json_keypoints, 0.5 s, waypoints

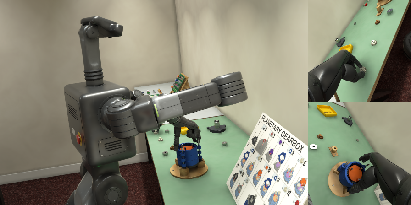R 338 -12 118, 0 0 -100, 98 21 0, 96, tips 15 -11 123, 24 102 125, 6 104 126, -10 42 58, -22 41 53. L 433 497 22, 3 -4 -100, -56 82 -5, 5, tips 15 -32 125, 15 -60 126, 6 -44 75, -10 -40 66, -21 -39 60. Base. Camera -279 -1111 628, 40 88 -24, 89 -44 -12
{"right": {"points": [338.6, -11.9, 238.2, 281.7, -24.2, 118.2, 395.2, -0.1, 118.1], "thumb": [14.9, -10.9, 123.4], "index": [24.0, 102.0, 125.2], "middle": [6.0, 104.0, 125.7], "ring": [-10.2, 41.6, 58.4], "little": [-22.1, 41.1, 52.6]}, "left": {"points": [429.2, 502.3, 142.3, 425.8, 507.2, 21.8, 439.9, 486.7, 23.1], "thumb": [14.8, -32.0, 124.6], "index": [15.4, -60.0, 126.1], "middle": [6.0, -43.9, 74.6], "ring": [-10.1, -40.3, 65.9], "little": [-21.1, -39.3, 59.8]}, "base": [0.0, 0.0, 0.000]}

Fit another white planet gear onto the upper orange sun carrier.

{"right": {"points": [401.0, -44.8, 285.8, 343.1, -40.3, 165.8, 458.7, -49.9, 165.7], "thumb": [15.2, -11.9, 123.1], "index": [24.0, 106.0, 124.2], "middle": [5.9, 106.0, 125.5], "ring": [-10.2, 41.3, 64.7], "little": [-21.5, 39.4, 58.3]}, "left": {"points": [429.2, 501.8, 141.9, 427.2, 504.8, 21.5, 438.4, 488.3, 22.6], "thumb": [15.6, -39.9, 122.5], "index": [16.8, -50.7, 123.1], "middle": [6.0, -43.9, 71.5], "ring": [-10.1, -40.3, 62.8], "little": [-21.1, -39.3, 56.8]}, "base": [0.0, 0.1, 0.000]}
